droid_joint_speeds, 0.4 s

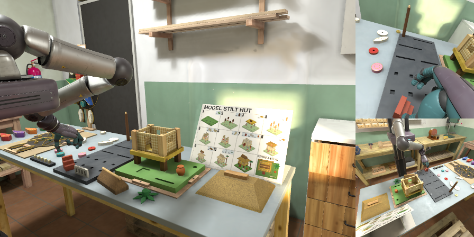R joints 12 107 51 120 17 -90 -26, 351 251 102, 10 31 -94, 95 -32 0, 58, tips 15 10 125, 24 84 125, 6 84 125, -10 40 66, -21 39 60. Torso joints 966. Base. Camera -244 -718 455, 82 53 -23, 54 -84 -4

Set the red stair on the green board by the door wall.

[-0.04, 0.06, -0.03, -0.07, -0.04, 0.01, 0.06, 0.39, 0.000, 0.000, 0.000, 0.000, 0.000, 0.000, 0.000, 0.000, 0.000, 0.000, 0.000, 0.000, 0.000, 0.000, 0.000, 0.000, 0.000, 0.000, 0.000]
